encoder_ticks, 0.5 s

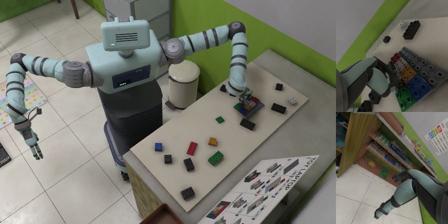R joints -56 51 65 134 106 -63 11, 262 -501 821, 0 1 -100, 100 0 0, 81, tips 13 -10 103, 18 89 104, 3 90 105. L joints 89 105 -80 120 -149 129 -83, 418 478 839, 1 0 -100, 31 -95 1, 0, tips 14 -34 87, 16 -43 89, 6 -37 55. Torso joints 112. Base. Camera 1049 -216 1892, -55 24 -80, 41 91 0
1413,2623,2791,3569,3257,1335,2176,81,13,-10,103,18,89,104,3,90,105,3057,3243,1138,3412,349,3513,1109,0,14,-34,87,16,-43,89,6,-37,55,112,0,0,2048

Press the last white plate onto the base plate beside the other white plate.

1411,2619,2796,3569,3265,1334,2170,81,13,-10,103,18,89,104,3,90,105,3077,3255,1149,3423,327,3564,1067,0,14,-26,90,15,-53,90,6,-36,58,111,0,0,2048
